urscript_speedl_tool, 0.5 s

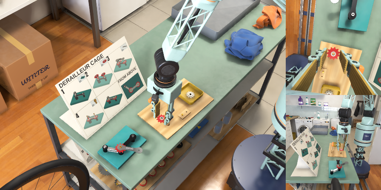R 95 1283 956, 0 100 0, -76 0 65, 45. Camera 1385, 1 77 64, 100 -1 0

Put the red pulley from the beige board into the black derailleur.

speedl(in_tool([0.215, 0.071, -0.015, 0.00, 0.00, 0.00]), a=5)
rq_move(203)
